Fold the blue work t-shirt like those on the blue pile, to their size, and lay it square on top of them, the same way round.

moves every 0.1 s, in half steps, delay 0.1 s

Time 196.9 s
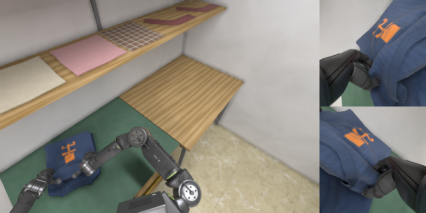C549 R400730341492600504452493588042t513512604i517566605m503567605r489567602l476569592e481657342 L354730319492600504548507412022t513477603i518442605m503441604r489445602l477443592e375667224

Rt500501500r500499500l500499500 Li500501500m500501501r500502500l500502500
R501496501497500497500t500504499i500498500r500496500l500496500 Lt500502501
R500494503490500493500t500511499i500495500m500498500r500495500l500495500
R499490504483500492500t501519496i500490499m500495499 Li500502500m500502500r500502500l500501500
R497490506478500491500t502523494i500487498m500493499r500496500l501497500
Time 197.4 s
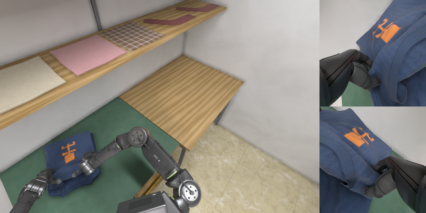C549 R400729341494600501452496588034t513518604i517564605m503566605r489563602l476564592e481657342 L354730319492600504548507412023t513477604i518442605m503441605r489446602l477446592e375667224

R496490507483500492500t502521493i500487497m500491498r500495500l501496500 Lr500502500l500501500
R496492507488500495500t501512496i500490498m500493499r500494500l500494500 Li500502500m500502500r500502500l500501500
R496496507493500496500t501510497i500490498m500494499r500495500l500494500 Lt500501500
R496496507496500499500t501507499i500491499m500496500r500496500 Ll500501500
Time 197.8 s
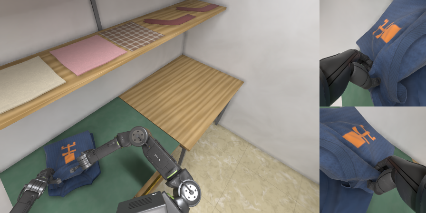C549 R399728342499600493452506588012t514533600i517557604m503558604r489558602l477559592e482659343 L354730319492600504548507412022t513477604i518443605m503443606r489448602l477447592e375667224

R499500504501500501500t500504499i500493499r500496500l500497500 Li500502500r500502500
R501502501510500507500t500501500i500495499r500496500l500497500
R503506497519500509500t500500501m500499501r500496500l500497500
R504508496525500512500t500498501i500497500 Ll500501500
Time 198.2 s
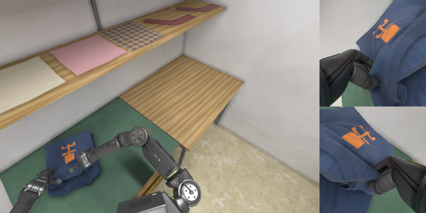C549 R399728343498600494452504588013t514530602i517556605m503556604r489554603l477555592e481659343 L354730319492600504548507412021t513477604i518444606m503443606r489449603l476448592e375667224

R504508496526500513500t499498501i500498500m500500501e488490486 Lm500502500
R504508496526500513500r501498499l500499500
R504506496520500510500t499499501l500499500
R503506497513500507500t500499500i500499500
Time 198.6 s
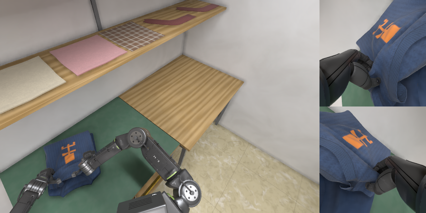C549 R399730342491599508453489587016t513527604i517555605m503555605r489552602l477553592e480657341 L354730319492600504548507412021t513477604i518444606m503444606r489449603l476449592e375667224

Rl500499500 Lm500501499
Rt500499500r500499500 Lt500500501
hold
Li500502500
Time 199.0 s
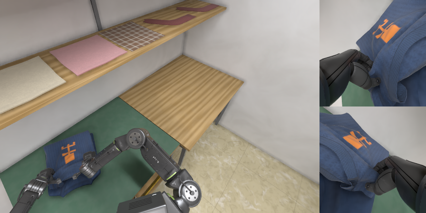C549 R399730342489599512453484587017t513526604i517555605m503555605r490551602l477552592e479657340 L354730319492600504548507412020t513477604i518444606m503444605r489450603l476449592e375667224

Rr500499500 Lm500502500r500502499l500501500
Lt500500499i500503500
Rt499499501 L503500500501500501500
R503500497501500501500t499498501i500501500m500501500r500502500l500503500 L504500498504500501500t500501500i500501500m500501500r500498500l500497500
R504500496503500503500t499495501i500503500m500503500r500507500l500507500 L504500498506500503500i500499500m500498500r500493500l500493500
R503502494504500504500t500495500i500504500m500504500r500508500l500508500 L504500496509500502500t500501501i500498500r500492500l500493500
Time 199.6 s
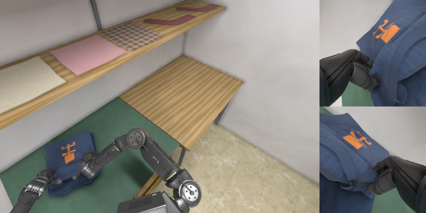C549 R399730342488599512453484587018t513525604i517555605m503556605r490552602l477553592e479657340 L355730319492600505548508413020t513477604i518445606m503445606r489449602l476448592e375667224

R503502494506500503500t500493500i500505500m500504500r500508500l500508500 L504502496510500504500t500502500i500498499m500497499l501493500
R504502496t500494500i500504500m500504500 L503502497510500504500t500503500
R505502494500500500500t500493500i500504500m500504500r500504500l500504500 L504502498507502504500t500504501i499499499m500498500r500498500
Rt500492500m500504500r500503500l500503500 Lt500505500i499499499m500499500l500499500
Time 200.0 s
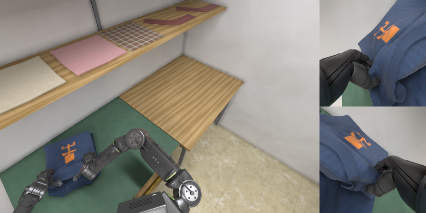C549 R399730342487598515453481586028t513520604i517561605m503560605r490561602l477562592e479657340 L355730318490599510548513413022t512477604i518442605m503442605r489442602l477440592e375668222

R505502494t500490500i500503500m501506500r500504500l500504500 L503500497t500506501i500498500r500498500l500499500
Lt501507501i500499500
R504502496499500499500t500492500i500504500m501506500r500504500l500504500 L503502497t501508501i500499500m500499500r500498500l500498500
R504502496t500494500m500505501 L503502497t501509501
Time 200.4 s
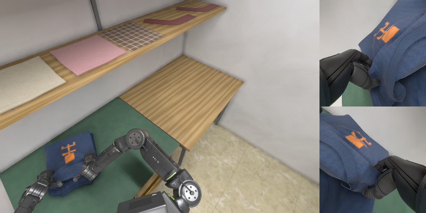C549 R399731341487598514453482587041t512511604i518564605m504566605r490565602l477566592e479657340 L355730318489599511547515413025t512478604i517440605m503441605r489440602l477439592e375668221

R507502495497500500500t500494500i500505500m500505501r500504500l500504500 L504500496t501510501m500499500l500498500
R507502495t500500501i500504500 Lt501511501
R506504497497500500500i500506500m499505500r500504500l500503500 L504502496t501512501i500499500m500499500r500499500l500498500
R504504496i500504500 L503502497m500499500l500499500
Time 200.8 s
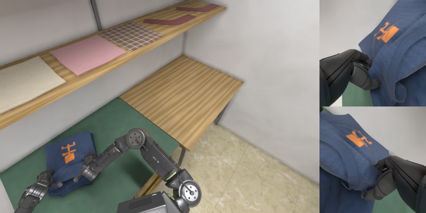C549 R400731340488598513453483587051t513507604i518569605m504571606r490569602l476571592e479657340 L355730318489599511547515413030t513482604i517439605m503439605r489439602l477437592e375668220

R504506496499500499500t500499500i500503500m499505500r500504500l501502500 L503502497t501510500m500498500r500498500l500499500
R504504496499500499500i500501500r500502500 Ll500499500
R505502494t500495499i500503500m500504499r500503500l501502500 L503500497t500509500i500499500l500498500
R505502494499500499500 L503500497m500499500
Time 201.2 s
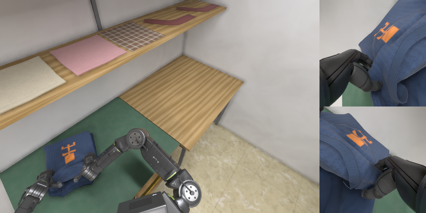C549 R400731340488599512453484587053t513508605i518572605m503575605r490572602l477573592e479657340 L355730318489599511547515413036t513486604i517438605m503438605r489437602l477436592e375668220

R505502494t500492500i500504500m500504500r500504500l500504499 Li500498500m500499500r500499500
R507502495499500499500t500493500i500504500 L503502497500500500500t500505501m500499500
Rt500494500 L503502497t500503500l500501500
R506502497m500500501 Lt500494500i500503500m500502500r501505500l500506500
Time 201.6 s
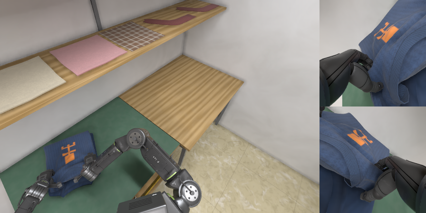C549 R401731339489599511453485587063t513502604i518577605m503579605r489576602l477577591e479657340 L355730317489599511547515413040t513489604i517436605m503437605r489436602l477435592e375668220

Rm500499500 Lt501486498i500507499m500504499
Rm500498500 Lt501482497i500509499m500505499
Rm500497500 Lt501486498r500503500l500502500
Ri500499500m500497500 Lt500494499m500503500r500504500l500503500
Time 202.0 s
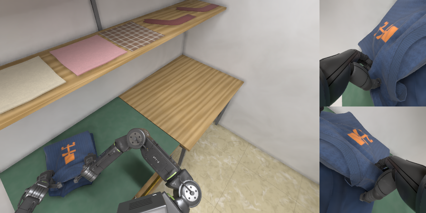C549 R401731338489599511453485587065t513501604i518578605m503579605r489576602l477577591e480657340 L355730317489599510547514413023t513477603i517442604m503440604r490441602l477440592e375668220

R503502500t500499500m500497500 Lt500500501i500503500m500503500r500505500l500504500
Rm500497500 Lt500503501i500502500l500504500
Rt499500500i500499500m500497500 Lm500502500r500503500l500503500
Rt500501500 Lm500502500r500503500l500503500
Rm500497500 Lt500503501i500502500
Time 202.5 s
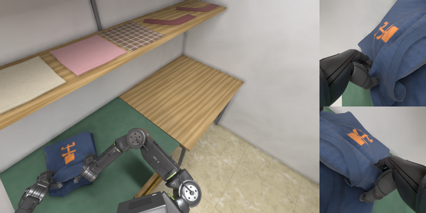C549 R401731338489599511453485587063t513501604i518576605m503577605r489576602l477577591e480657340 L355730317489599511547515413020t513475603i517443605m503443605r490446602l477446592e375669220

hold
Rt500502500 Lm500501500
Lr500502500l500501500
hold
Rt500503500 Lm500501500
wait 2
Lt500503501
Rt499502501
R501498501t499499501i500503500m500501500r500504500l500504499 Lm500501500
R500484503t499498501m500502500 Lr500502499
R500470506t499497500m500503500 Ll500501500
R499452507499500501500t500498500 Lm500501500
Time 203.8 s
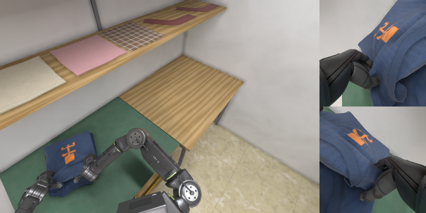C549 R401731339489599511453485587064t512501605i518578605m503577605r489579602l477579590e480657340 L355730317489599511547515413020t513476604i517443605m503444605r490449603l477448592e375669220

R500442508i500499500m500499500r500497500l499499500 Lt499502500
R499436507t501504501i500496501m500497500r500492500l500495502
R500442506500498500500t501501499i500499500m500499500r500499500l499501500e514470499 Li500502500m500501500
R504456504503492503500t500504500i500497500m500499500r500496500l500498501e517472502
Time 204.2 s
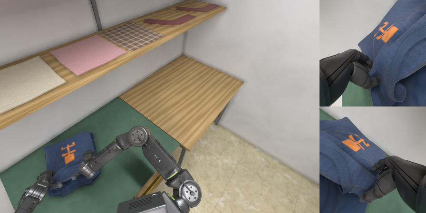C549 R401723340489599510453486587065t512500605i518578605m503577605r489577602l477576591e482653341 L355730317489599511547515413020t513476604i517443605m503444605r490449602l477449592e375668220

R509470502503484506500t500496499i500501500m500501500r500503500l500503499
R514480502503478508500t500499500
R517486502503474508500t500501500i500499500m500499500r500502500
R519486503503472511500t500508500i500495500m500498500e547508538
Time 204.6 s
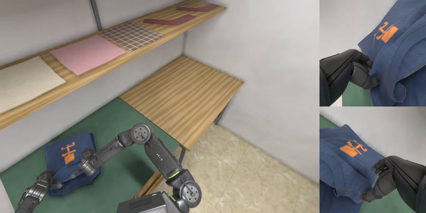C549 R401717340486598511448483584064t513500605i518577606m503577605r489577603l477578591e485649342 L355730317489599511547515413020t513476604i517444605m503444605r490449602l477449592e375668220

R520486505503468511500t500502500i500498500r500499500l500499500e553516543
R523486508505466513500t500506500i500498500m500497500e559520546
R525488512506464514500t500499500i500501500m500499500r500498500l500498501e563512541
R527488512506462514500
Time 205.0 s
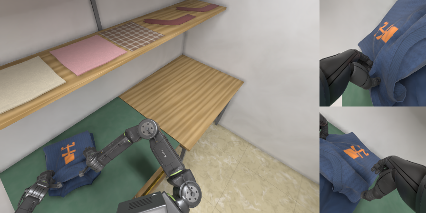C549 R404715341479597510436478574057t513505605i518574606m503575605r489577602l477577591e493650348 L355730317489599511547515413020t513476604i517444605m503444605r490449602l477449592e375668220

R529490513505460515500t500499500r500497500l500498501
R530492514505458515500t500506500i500497500m500498500
R533496517505458515500t500501500i500497500r500497500l500498500
R535498518506456517500t500505500l500499500
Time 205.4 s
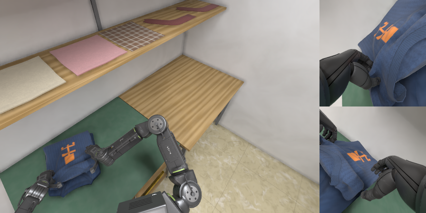C549 R407714343469595507424471558056t513506605i518574606m503574605r489574602l477575592e504652355 L355730317489599511547515413020t513476604i517444605m503444605r490449602l477449592e375669219

R535498518506456517500t500499500i500500499r500499500
R535500518506456517500t500502500i500499500m500499500r500499500l500499500
R532504518506456517500t500509499i500495500m500496500r500498500l500498500
R532508518506454517500t500499500i500499500m500499500
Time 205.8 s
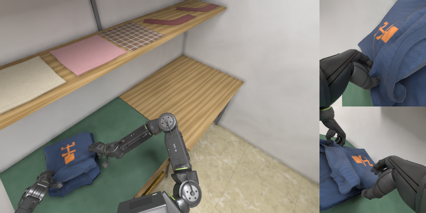C549 R412713346460592502415462538051t513509605i518572605m503573605r489572602l477574592e516656360 L355730317489599511547515413020t513476604i517444605m503444605r490449602l477449592e375669219

R531512520506454517500t500506499i500494500m500497500r500497500l500498500
R529514519508456515500t500497500i500499500
R528516517508458515500t500499500m500499500r500498500l500498500
R525518515506458514500m500498500
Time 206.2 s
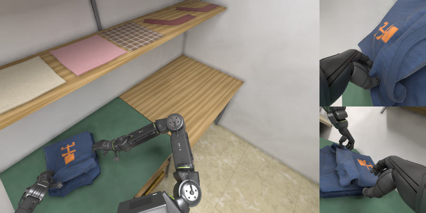C549 R416715349452588495413453515042t513513604i518567605m503569605r489570602l477571592e526662363 L355730317489599511547515413020t513476604i517444605m503444605r490449602l477449592e375669219

R522522515505458515500
R520524513505460515500
R517526511505462513500
R516526509505464513500
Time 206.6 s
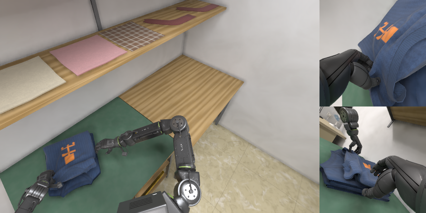C549 R419718351447584486416446493044t513511605i518568605m503568605r489569602l477570592e531669364 L355730317489599511547515413020t513476604i517444605m503444605r490449602l477449592e375669220

R512526508505466513500
R509526505505468513500
R506526505503472511500
R503524503503474508500
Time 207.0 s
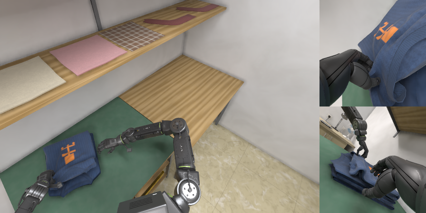C549 R421722352445581478423441476044t513511605i518568605m503568605r489569603l477570592e531675364 L355730317489599511547515413020t513477604i517444605m503444605r490449602l477449592e375669220

R503520503503480508500
hold
R501506499
hold
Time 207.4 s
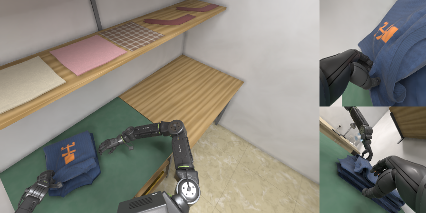C549 R421725353445579473429438466044t513511605i518568605m503568605r489569603l477570592e529679364 L355730317489599511547515413020t513477604i517444605m503444605r490449602l477449592e375669220

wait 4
R500498497
hold
hold
hold
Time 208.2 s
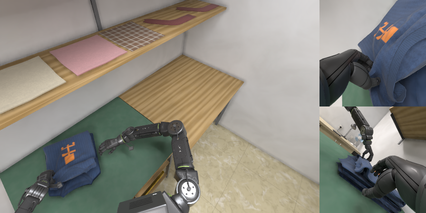C549 R421726353444578472430438466044t513511605i518568605m503568605r489569603l477570592e529679364 L355730317489599511547515413020t513477604i517444605m503444605r490449602l477449592e375669219

R494498495499498504500t500498500i500502500m500502500r500501500l500502500
R488498492496498510500t500497500i500503500m500503500r500502500l500503500
R480500490492500517500t500495500i500504500m500505500r500504500l500502500
R474502487488500522500t500497500i500502500m500502500r500502500l500502500
R470500486488500525500t500497500i500502500m500503500r500503500l500501500
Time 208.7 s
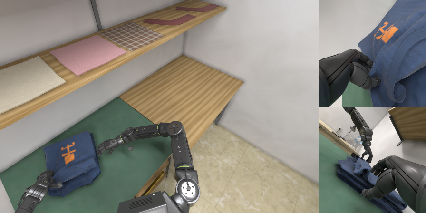C549 R419725352442576471432435466049t512509605i518570605m503570605r489570603l477572592e528682364 L355730317489599511547515413020t513477604i517444605m503444605r490449602l477449592e375669219

R468500484487500526500i500502500
R467500483488500527500
R470500483488500527500t500499500r500501500
R471500484488500525500
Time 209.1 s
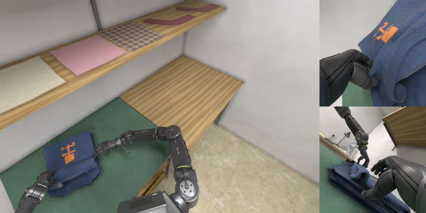C549 R414725349432565465442424471054t512506605i518573605m503573605r489573603l477574592e525691362 L355730317489599511547515413020t513477604i517444605m503444605r490449602l477449592e375669219

R477500487491500522500
R484500491
R494500495496502507500
hold
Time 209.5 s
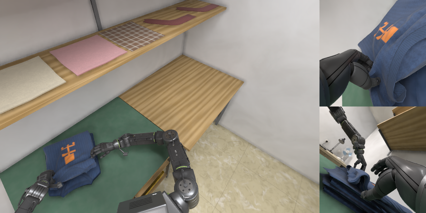C549 R410725347425555462451416475055t512505605i518573605m503573605r489574603l477574592e522698360 L355730317489599511547515413020t513477604i517444605m503444605r490449602l477449592e375669219

hold
hold
R499498499
R496500496501500501500
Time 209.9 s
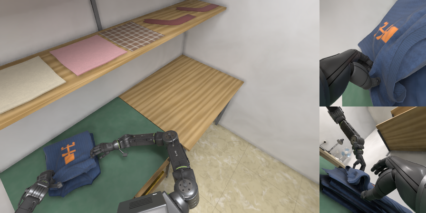C549 R409725347425554462452416476055t512505605i518573605m503573605r489574603l477574592e522699360 L355730317489599511547515413020t513477604i517444605m503444605r490449602l477449592e375669219

R491500495
R488500495
R488500495
R487500493499502501500
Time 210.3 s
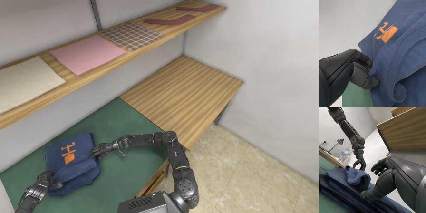C549 R408725346424553462452415476055t512505605i518573605m503573605r489574603l477574592e521700359 L355730317489599511547515413020t513477604i517444605m503444605r490449602l477449592e375669219

R487500493
R486500492
R487500493
R488500492
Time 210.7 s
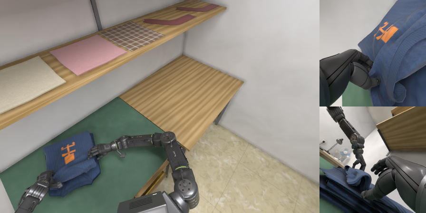C549 R405725345424553462453415477055t512505605i518573605m503573605r489574603l477574592e519701359 L355730317489599511547515413020t513477604i517444605m503444605r490449602l477449592e375669219

R488500492
R487500491
R486500492
R487500493
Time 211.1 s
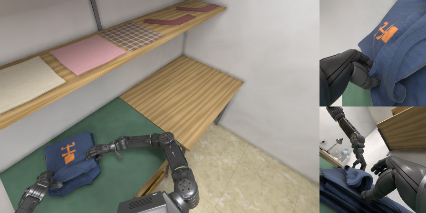C549 R403726344424553462453415477055t512506605i518573605m503573605r489574603l477574592e517701358 L355730317489599511547515413020t513477604i517444605m503444605r490449602l477449592e375669219

R488500492
R487500491t500499500
R487498491
R486498492
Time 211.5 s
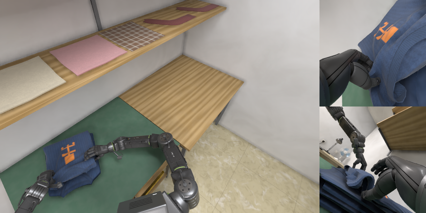C549 R401726343424553462453415477055t512506605i518573605m503573605r489574603l477574592e514702358 L355730317489599511547515413020t513477604i517444605m503444605r490449602l477449592e375669219

R487498493
R488498492
R488500492
R487500491t501499499
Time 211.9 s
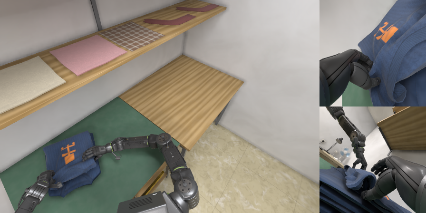C549 R399726342424553462453415477055t512505605i518573605m503573605r489574603l477574592e512702357 L355730317489599511547515413020t513477604i517444605m503444605r490449602l477449592e375669219

R488500492
R490500493
Rt500499500
hold
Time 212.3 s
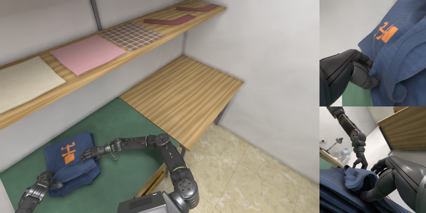C549 R397726341424553462453415477056t513505604i518573605m503573605r489574603l477574592e510702356 L355730317489599511547515413020t513477604i517444605m503444605r490449602l477449592e375669219

hold
R501498499
hold
Rt500500501m500499500l500501500
R498500496
R494500495
R491500492503498500500t499501500
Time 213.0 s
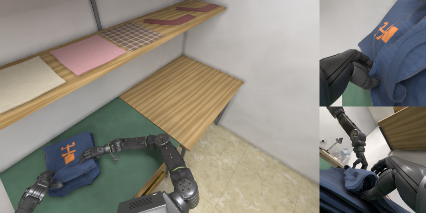C549 R396726341424553462453415477055t513505605i518573605m503573605r489574603l477575592e510702356 L355730317489599511547515413020t513477604i517444605m503444605r490449602l477449592e375669219

R490498491
R490496491
R490494491500500500500
R493490490
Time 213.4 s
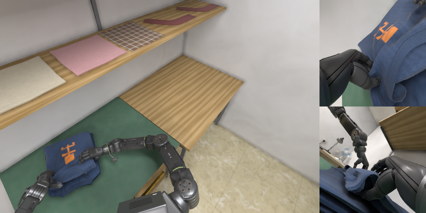C549 R395726340424553462453415475054t512506605i518573605m503572605r489574603l477575592e508702356 L355730317489599511547515413020t513477604i517444605m503445605r490449602l477449592e375669219

R497490492
Rt501500500
hold
hold
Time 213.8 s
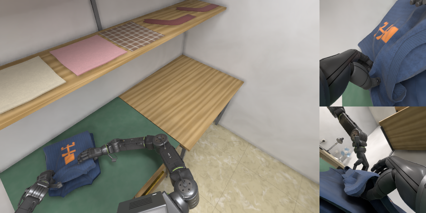C549 R394725339424553462453415476055t513506605i518573605m503572605r489574603l477575592e508702355 L355730317489599511547515413020t513477604i517444605m503445605r490449602l477449592e375669219

R501498499
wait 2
R501492496497500503500
R501488493496500507500
R501482490493500510500
R502480489495502512500
R505478488495500512500
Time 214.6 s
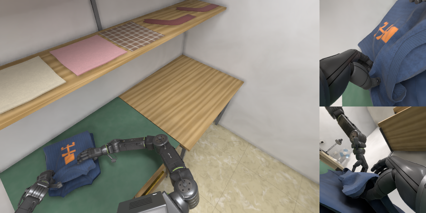C549 R394723338423551461455414477055t513506605i518573605m503572605r489574603l477575592e508703355 L355730317489599511547515413020t513477604i517444605m503445605r490449602l477449592e375669219

R507478490495500512500
R509482487493500510500
R509484484495500509500
R511488483
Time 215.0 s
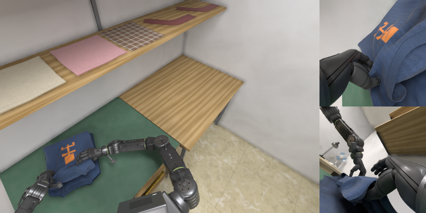C549 R394720336420545460460411480055t513505605i518573605m503572605r489574603l477575592e509705355 L355730317489599511547515413020t513477604i517444605m503445605r490449602l477449592e375669219

R511492483
R509496487
R505496491
hold
